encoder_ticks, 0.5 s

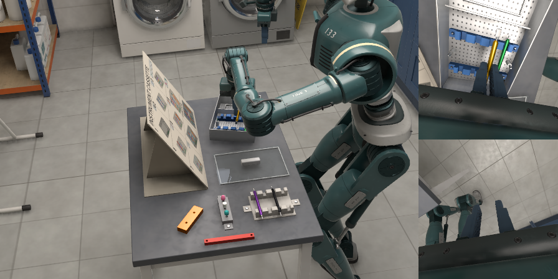R joints 106 97 -102 131 -89 95 43, 293 -387 952, -1 0 -100, -14 -99 0, 26. L joints 75 18 -82 102 77 -96 -15, 398 13 888, -1 0 -100, -99 13 1, 7. Torso joints 370. Base. Camera 385 1587 1968, 6 -79 -60, -100 -3 -5
3252,3147,892,3536,1040,3125,2532,26,2898,2255,1117,3211,2926,953,1873,7,370,0,0,2048

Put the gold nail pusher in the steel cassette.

3252,3147,892,3536,1040,3125,2532,26,2875,2261,1099,3210,2894,976,1868,0,370,0,0,2048
